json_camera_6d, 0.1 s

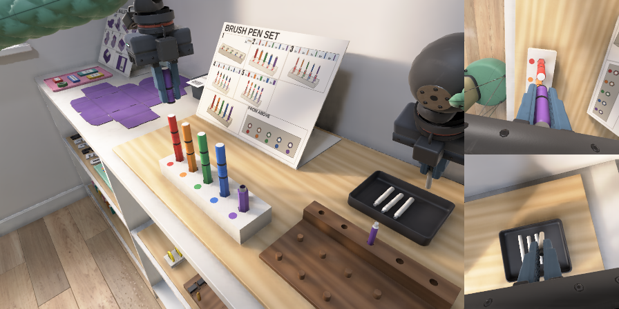R 336 23 480, 39 56 73, 65 39 -65, 7. L -126 -122 580, 6 82 56, 83 -35 42, 17. Camera 435, -6 -82 -56
{"right": {"position": [0.336, 0.023, 0.480], "rotation": [0.649, -0.732, 0.209, 0.651, 0.392, -0.650], "gripper": 0.007}, "left": {"position": [-0.126, -0.122, 0.580], "rotation": [-0.548, -0.444, 0.709, 0.834, -0.354, 0.423], "gripper": 0.017}}

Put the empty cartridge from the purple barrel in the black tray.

{"right": {"position": [0.340, 0.025, 0.481], "rotation": [0.646, -0.735, 0.204, 0.650, 0.391, -0.651], "gripper": 0.000}, "left": {"position": [-0.127, -0.122, 0.580], "rotation": [-0.548, -0.444, 0.709, 0.834, -0.354, 0.423], "gripper": 0.012}}
